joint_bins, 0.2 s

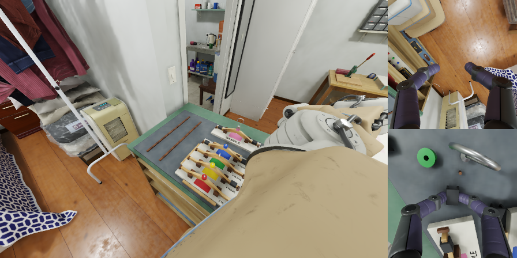R joints 104 115 -135 77 -57 1 -24, 41 -679 30, 0 -1 -100, 21 98 -1, 14, tips 0 -15 145, 0 15 146. L joints 110 33 -110 108 -77 13 50, 374 248 228, -1 0 -100, 39 92 0, 41, tips 0 29 146, 0 -29 146. Torso joints 636. Base. Head -48 43. Camera 69 -64 651, 49 -55 -68, -75 -67 0

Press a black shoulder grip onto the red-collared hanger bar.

128 128 128 128 128 128 128 0 128 129 128 128 126 127 128 128 128 128 128 128 128 83 128 128 128 128 128 128 128 128 128 128 128 128
